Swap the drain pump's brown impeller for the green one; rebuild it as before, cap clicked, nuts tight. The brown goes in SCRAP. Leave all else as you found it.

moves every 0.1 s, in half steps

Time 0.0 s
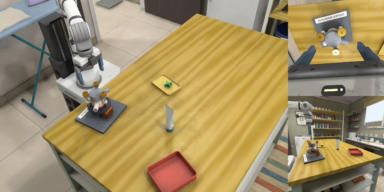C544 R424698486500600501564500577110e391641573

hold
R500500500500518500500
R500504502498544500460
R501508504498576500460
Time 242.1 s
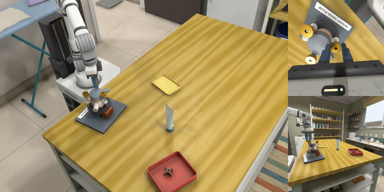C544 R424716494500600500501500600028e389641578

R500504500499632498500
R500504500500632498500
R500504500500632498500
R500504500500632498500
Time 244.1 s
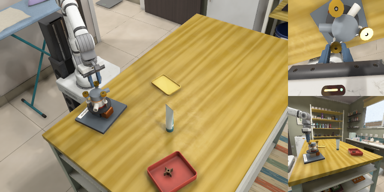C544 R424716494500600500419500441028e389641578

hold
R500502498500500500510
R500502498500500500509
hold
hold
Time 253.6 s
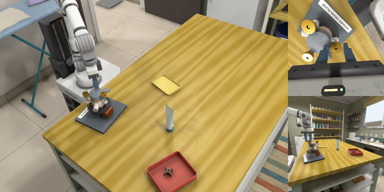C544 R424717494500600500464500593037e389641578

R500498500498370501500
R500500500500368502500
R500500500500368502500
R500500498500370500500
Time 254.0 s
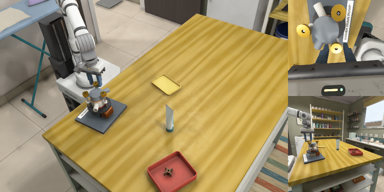C544 R424716494500600500404500529037e389641578

R500498500500378500463
R500500500500420500500
R500500500500466500500
hold
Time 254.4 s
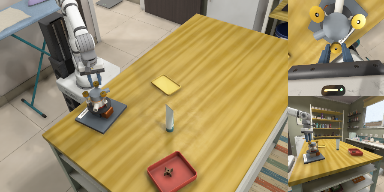C544 R424716494500600500402500483028e389641578

hold
hold
R500500500500548500500
R500500500500596500500
R500500500500626498500
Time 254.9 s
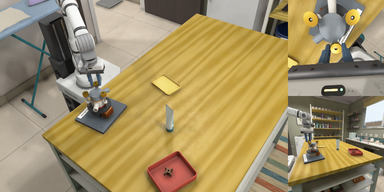C544 R424716494500600500401500513028e389641578

R500500500500628498500
R500500500500630498500
R502500500500630498500
R502500500500632498500
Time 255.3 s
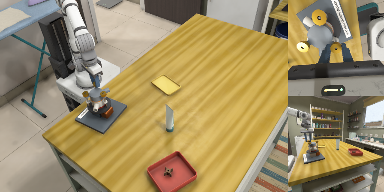C544 R424716494499600500448499585028e389641578

R502500500499630498500
R502500500499630498500
R502500500499630498500
R502500500499632498500
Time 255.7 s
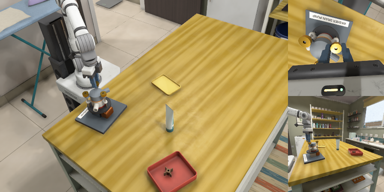C544 R424716494499600501534500594028e389641578

R502500499499632498500
R502500499499630498500
R500500498499630498500
R500500498499630498500
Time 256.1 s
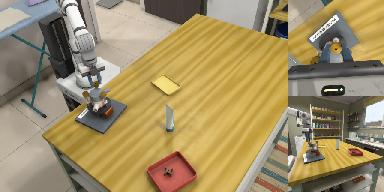C544 R424716494499600500595500532028e389641578

R500500498499632498500
R500498498499632498500
R500498498499630498500
R500498498499630498500
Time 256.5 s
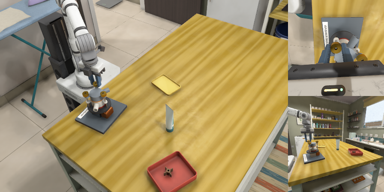C544 R424717494499600500584501445028e389641578

R500498498499630498500
R500498498499630498500
R500498500499630498500
R500498500499632498500
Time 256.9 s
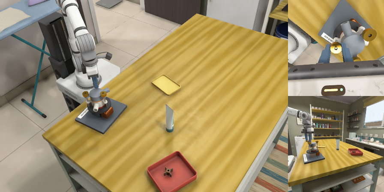C544 R424717494499600501509501400028e389641578

R500498500499632498500
R500498500498630500500
R500498500498622500500
R500498500498580500500
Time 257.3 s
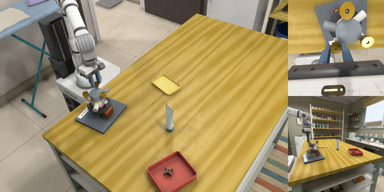C544 R424717494500600500429500430028e389641578

R500498500498536500500
hold
hold
R500498500500500500510
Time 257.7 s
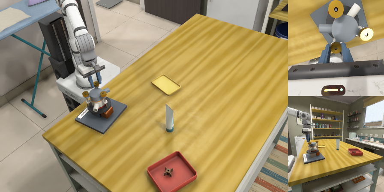C544 R424717494500600500419500441028e389641578

R500498500500500500509
hold
hold
R500500502500492500500
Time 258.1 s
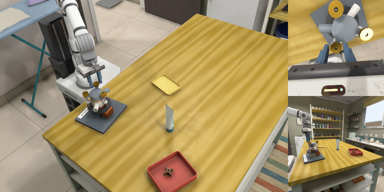C544 R424716494500600500419500441037e389641578

R500500502500454500500
R500502500500412502500
R500502500500384502500
R500500500500374502500
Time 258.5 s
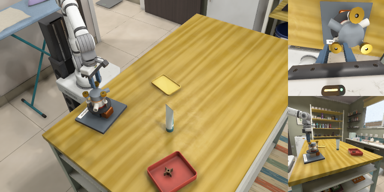C544 R424717494500600500467500406037e389641578

R500498500500370500500
R500500500500378500463
R500500500500420500500
R500500500500466500500
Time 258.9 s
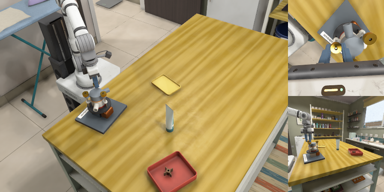C544 R424717494500600500534500406027e389641579

hold
hold
hold
R500498500500548500500
R500498500500588500500
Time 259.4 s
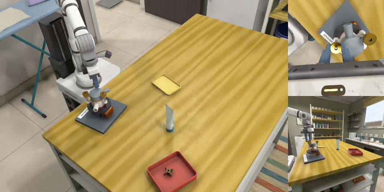C544 R424717494500600500526500404026e389641578

R500498500500576500500
R500498500500534500500
hold
hold
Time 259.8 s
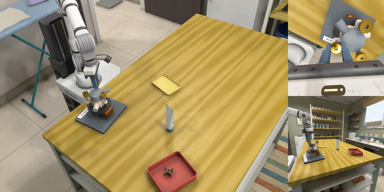C544 R424717494500600500494500400026e389641578

R500498500500502500514
hold
hold
hold
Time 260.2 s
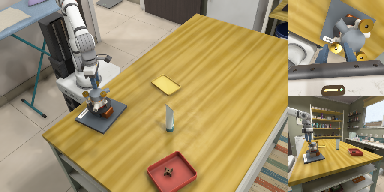C544 R424716494500600500493500400040e389641578

R500498500
R500482500
R501464496500498500500
R516462471500488500500
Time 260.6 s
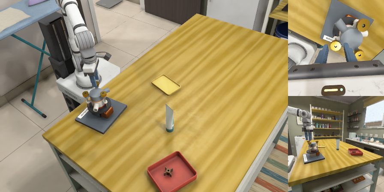C544 R424712493500600500494500400040e388641579

R533476443500472500500
R545494423500456500500
R544504425500448500500
R533504444500450500500
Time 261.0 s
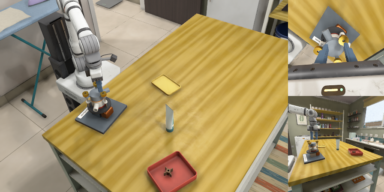C544 R432710479500600500524500403040e394642566

R523504460500460500500
R511502480500476500500
hold
hold
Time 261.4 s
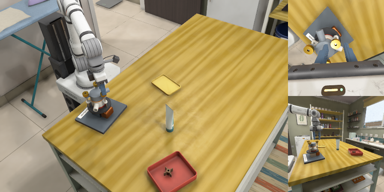C544 R435711476500600500538501408040e397643560

hold
hold
R500512500
R500522502
R500528500
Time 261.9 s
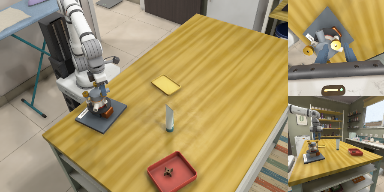C544 R435713476500600500538500407040e397643560

R500526500
R500516500
hold
hold
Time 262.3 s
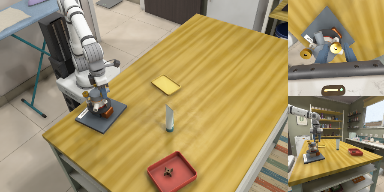C544 R435717476500600500538500407040e397643560

R500500500498500500460
R500500500
R500500500500500500500
hold
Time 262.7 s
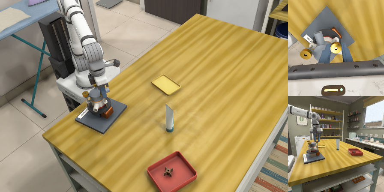C544 R435717476500600500538500407027e397643560

R500500500
hold
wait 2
R500500500500520500500
R500500500500544500500
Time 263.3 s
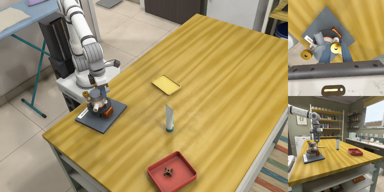C544 R435717476500600500531500405026e397643560

R500500500500574500500
R500500500500588498500
R500500500500566498500
hold
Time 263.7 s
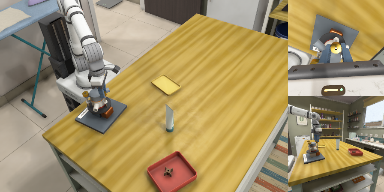C544 R435717476500600500489500401026e397643560

R500500500500512500500
hold
hold
R500500500500506500513
hold
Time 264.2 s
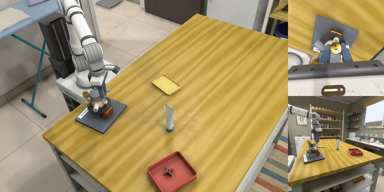C544 R435717476500600500488500401026e397643560

hold
hold
hold
R500500500500502500500
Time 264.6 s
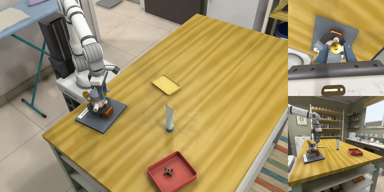C544 R435717476500600500486500401039e397643560

R500488500
R500470500
R495452513500488500500
R485444533500464500500
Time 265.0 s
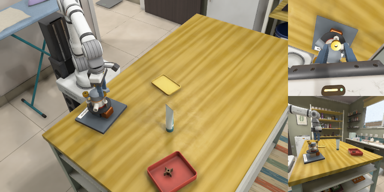C544 R435712476500600500487500401039e397643561

R476442552498436500540
R471444565500414500540
R470452567500402502540
R473458563500396502540
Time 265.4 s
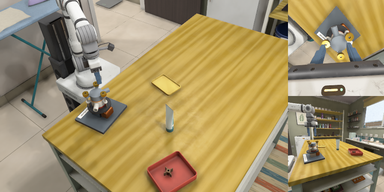C544 R429701488500600500540500408059e391641573

R476466552500404502540
R482476539502420500540
R490488522502446500533
R498494510502472500500
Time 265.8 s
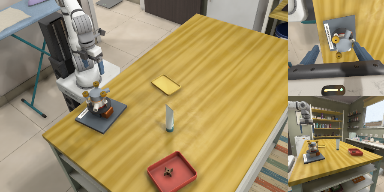C544 R425696496500600500582500443095e387641581

hold
R500500498500500500500
hold
hold
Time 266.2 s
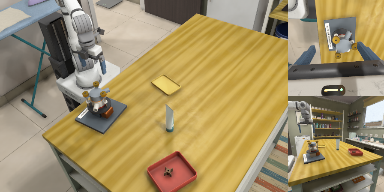C544 R426695496500600500584500446110e387641581

hold
hold
hold
hold
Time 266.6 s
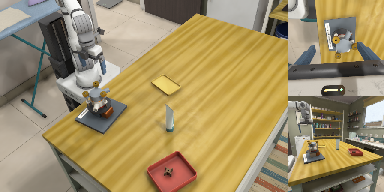C544 R426695496500600500584500446110e387641581

hold
hold
hold
hold
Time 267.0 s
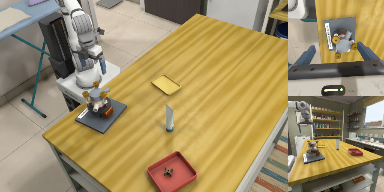C544 R426695496500600500584500446110e387641581

done
